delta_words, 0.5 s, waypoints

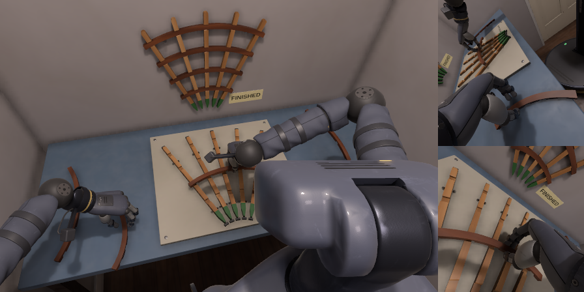R 63 757 558, 0 100 0, -12 0 99, 9, tips 15 34 124, 24 58 126, 7 59 125, -10 43 56, -22 42 51. L -270 771 357, 0 100 0, -95 0 -30, 23, tips 15 -28 125, 24 -66 125, 7 -66 126, -10 -40 66, -22 -39 60. Base. Camera 796, 1 76 65, 100 -2 0

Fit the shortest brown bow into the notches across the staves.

R left 1 down 1 near 1 tipaway 0 close 9t503512497i500494498m500495498r500500500l501499501 L right 0 tipaway 0 open 1t500500500m500500500r500500500l500499499 B500500500
